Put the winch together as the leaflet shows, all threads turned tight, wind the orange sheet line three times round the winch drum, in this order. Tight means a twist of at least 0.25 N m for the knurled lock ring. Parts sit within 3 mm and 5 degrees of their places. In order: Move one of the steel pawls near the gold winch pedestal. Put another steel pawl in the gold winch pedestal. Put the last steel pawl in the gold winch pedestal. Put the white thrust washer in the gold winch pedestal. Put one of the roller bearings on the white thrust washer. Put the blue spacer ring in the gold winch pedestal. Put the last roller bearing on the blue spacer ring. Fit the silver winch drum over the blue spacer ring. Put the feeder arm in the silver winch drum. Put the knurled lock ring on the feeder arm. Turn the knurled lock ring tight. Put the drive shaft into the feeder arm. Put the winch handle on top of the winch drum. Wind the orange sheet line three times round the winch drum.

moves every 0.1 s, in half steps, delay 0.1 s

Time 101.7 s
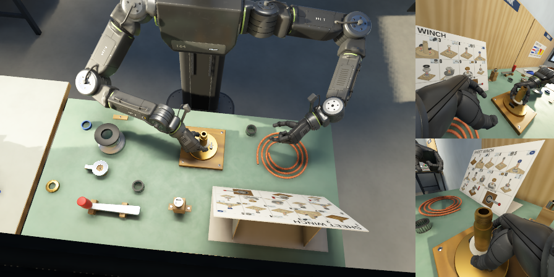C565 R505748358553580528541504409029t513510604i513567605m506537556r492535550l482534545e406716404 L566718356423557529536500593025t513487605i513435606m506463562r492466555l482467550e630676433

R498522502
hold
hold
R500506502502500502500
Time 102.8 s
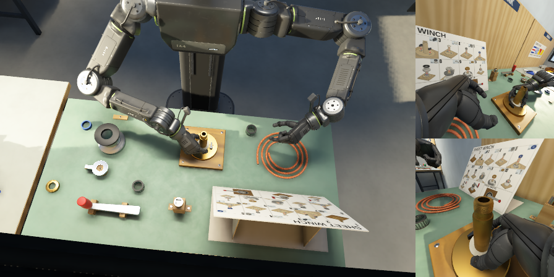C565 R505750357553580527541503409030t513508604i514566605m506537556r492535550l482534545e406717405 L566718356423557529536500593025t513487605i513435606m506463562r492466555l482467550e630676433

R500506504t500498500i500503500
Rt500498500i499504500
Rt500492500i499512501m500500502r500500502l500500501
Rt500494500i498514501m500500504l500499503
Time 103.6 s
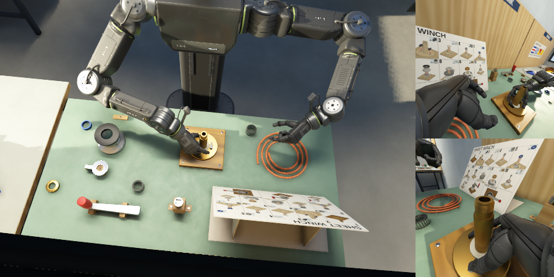C565 R505750358553580527541503409044t513501605i515580606m506537561r492535552l481533548e406717405 L566718356423557529536500593025t513487605i513435606m506463562r492466555l482467550e630676433

Rm500500501r500500502l501500501
Ri495502499r500499502l501499502
R494500500i495500499l501500501
R486490494i495499499l500500501
R472476489i495497499
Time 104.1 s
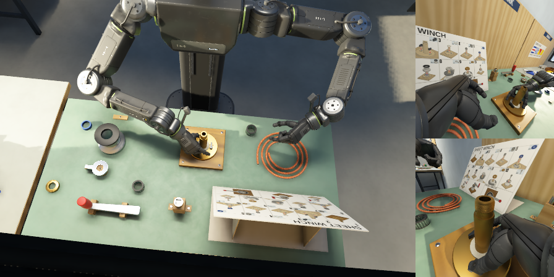C565 R505750358553580527541503409046t513502605i513584605m506537562r492534555l482533550e406717405 L566718356423557529536500593025t513487605i513435606m506463562r492466555l482467550e630676433

R456458483i497495500
R460432485i501496501
R476406492500500498500i503497501e478452482
R502384502i503498501e491452470
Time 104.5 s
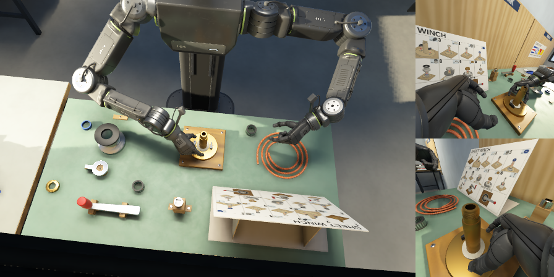C565 R499743355553581527541504409044t513502605i510579605m506537562r492534555l482533550e402711404 L566718356423557529536500593025t513487605i513435606m506463562r492466555l482467550e630676433

R520372510502500496500e503452462
R534366515502500496500e513454456
R542366517502500494500
R552370523500500494500
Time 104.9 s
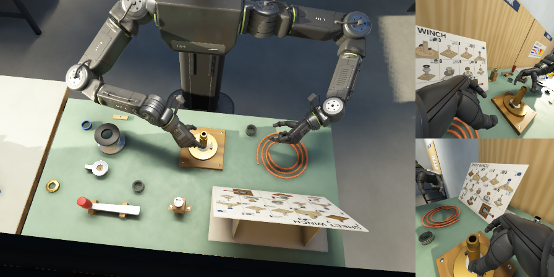C565 R502722356554579528541504409043t513502605i513577605m506537562r492534555l482533550e403703397 L566718356423557529536500593025t513487605i513435606m506463562r492466555l482467550e630676433

R567380529500500492500
R585408536502500490500
R603450542502500488500
R607500544502500488500
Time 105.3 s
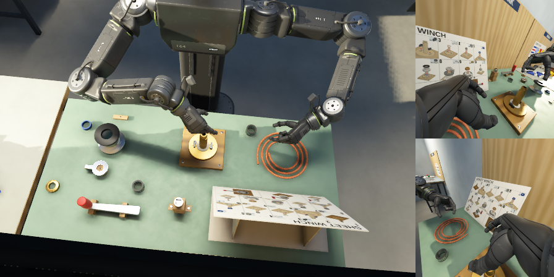C565 R514704360558577528541503409043t513502605i513577605m506537562r492534555l482533550e413699388 L566718356423557529536500593025t513487605i513435606m506463562r492466555l482467550e630676433

R601550542502500490500
R585588536502500490500
R567614529e542576523
R552628523500502492500e531576533
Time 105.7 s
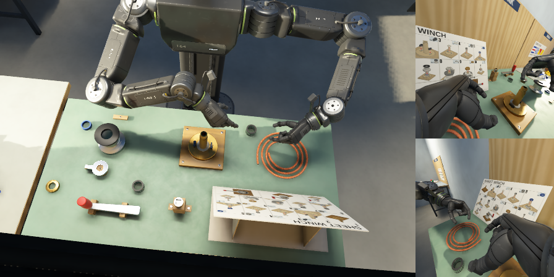C565 R531712366562573529541502409043t513502605i513577605m506537562r492534555l482533550e424708387 L566718356423557529536500593025t513487605i513435606m506463562r492466555l482467550e630676433

R542634521e525576542
R540634521
R540628521500500496500
R538608519
